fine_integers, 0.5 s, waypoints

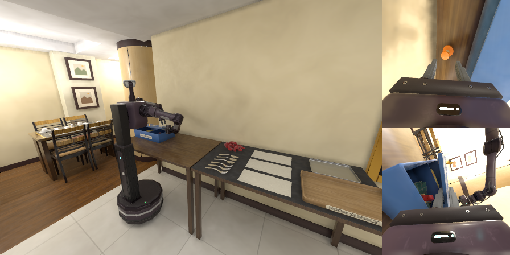R 391 -70 172, 0 100 0, 24 0 97, 13. L 676 187 137, 20 0 -98, -98 0 -20, 46. Base. Camera -882 -1359 656, 80 54 -26, 55 -83 -3
39059,-7014,17155,-2559,-20914,-20932,1290,67550,18736,13720,-21115,21133,-2177,4573,0,0,0

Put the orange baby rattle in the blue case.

39060,-6991,17223,-2568,-20902,-20932,1239,68175,18713,11707,-21112,21113,-2202,4573,6,1,-1
